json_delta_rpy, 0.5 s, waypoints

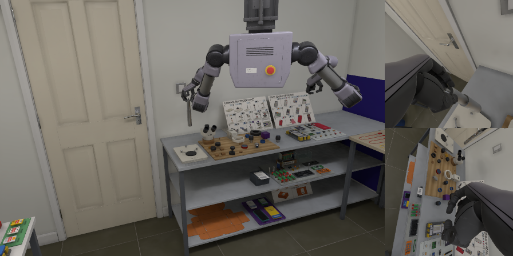R 458 -353 1213, 34 -25 -91, 11 97 -22, 4, tips 15 33 108, 22 60 109, 5 44 74, -11 40 66, -27 38 59. L 467 502 1160, 8 2 -100, 6 -100 -2, 15, tips 16 -32 124, 22 -61 125, 5 -63 125, -12 -43 56, -28 -40 51. Base. Camera -1480 -14 1639, 92 23 -33, 23 -97 -5

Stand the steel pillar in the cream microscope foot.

{"right": {"position": {"x": 0.0, "y": 0.1, "z": -0.3}, "rotation": {"roll": -0.1, "pitch": 0.0, "yaw": 0.0}, "thumb": {"thumb_x": -0.3, "thumb_y": -0.6, "thumb_z": 0.0}, "index": {"index_x": 0.2, "index_y": 0.5, "index_z": -0.1}, "middle": {"middle_x": 0.0, "middle_y": 0.2, "middle_z": -0.3}, "ring": {"ring_x": -0.2, "ring_y": 0.2, "ring_z": -0.5}, "little": {"little_x": 0.0, "little_y": 0.2, "little_z": -0.6}}, "left": {"position": {"x": -42.7, "y": 28.5, "z": -95.5}, "rotation": {"roll": -1.2, "pitch": 4.7, "yaw": 17.1}, "grip": 0.00, "thumb": {"thumb_x": 5.2, "thumb_y": -38.3, "thumb_z": -19.2}, "index": {"index_x": -1.9, "index_y": 19.6, "index_z": -9.0}, "middle": {"middle_x": 0.0, "middle_y": 20.3, "middle_z": -10.2}, "ring": {"ring_x": 0.1, "ring_y": 0.0, "ring_z": -0.1}, "little": {"little_x": 0.4, "little_y": 0.7, "little_z": 0.5}}, "base": {"forward": 0.1, "left": 0.0, "turn_left": 0.0}}
